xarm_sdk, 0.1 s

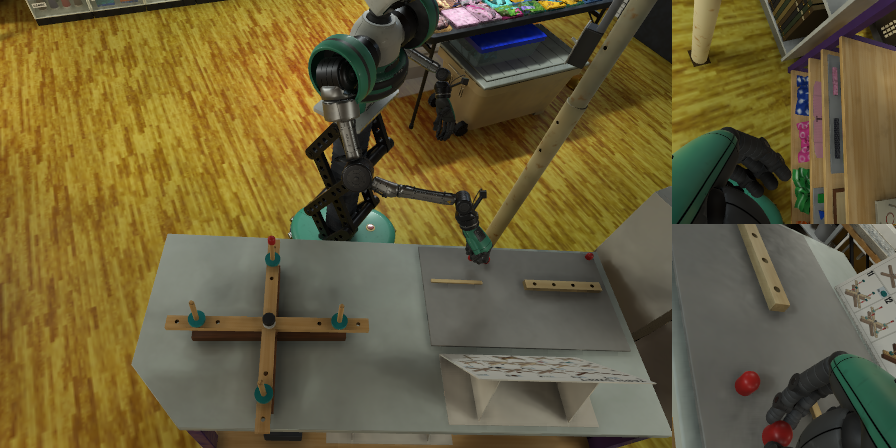R 578 -185 888, 0 0 -100, 99 -17 0, 13, tips 14 32 124, 24 58 125, 6 62 125, -10 40 60, -21 39 54. L 239 218 946, 12 -90 -41, -59 -40 70, 52, tips 15 -13 124, 21 -80 125, 4 -81 125, -12 -80 121, -27 -83 110. Base. Camera 561 -1131 2077, -28 52 -80, 82 56 8
right.set_servo_cartesian([577.7, -184.5, 887.8, -180.0, 0.0, 80.1])
right.set_gripper_position(119)
right.move_thumb(14.1, 31.9, 124.3)
right.move_index(23.7, 58.3, 125.3)
right.move_middle(5.7, 62.2, 125.2)
right.move_ring(-9.7, 40.2, 60.0)
right.move_little(-21.1, 39.4, 54.4)
left.set_servo_cartesian([238.5, 217.6, 945.8, 120.2, -35.3, -11.0])
left.set_gripper_position(464)
left.move_thumb(15.3, -13.3, 124.1)
left.move_index(20.7, -80.5, 125.0)
left.move_middle(3.7, -80.9, 125.0)
left.move_ring(-12.3, -80.4, 121.3)
left.move_little(-27.2, -83.1, 109.7)
base.move(0.0, 0.0, 0.0)

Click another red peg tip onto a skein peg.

right.set_servo_cartesian([573.3, -216.6, 922.5, -179.7, 0.0, 76.5])
right.set_gripper_position(0)
right.move_thumb(17.1, 48.4, 118.7)
right.move_index(21.9, 49.8, 122.5)
right.move_middle(5.6, 53.7, 121.9)
right.move_ring(-9.7, 40.8, 58.2)
right.move_little(-21.1, 40.4, 52.5)
left.set_servo_cartesian([238.4, 217.4, 945.9, 120.3, -35.4, -11.1])
left.move_thumb(15.0, -12.7, 124.1)
left.move_index(20.7, -80.3, 125.0)
left.move_middle(3.7, -81.5, 125.0)
left.move_ring(-12.2, -80.3, 121.5)
left.move_little(-27.5, -82.5, 109.5)
base.move(0.0, 0.1, 0.0)
